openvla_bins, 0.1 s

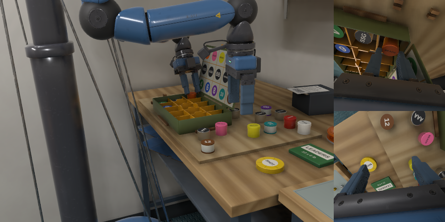R 183 -19 800, 6 95 30, -9 -30 95, 94. L 96 -78 1204, 20 98 -9, 93 -16 33, 34. Base. Camera 376, -6 -95 -31

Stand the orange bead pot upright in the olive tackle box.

128 128 128 128 128 128 255 128 130 129 128 128 128 89 128 128 128
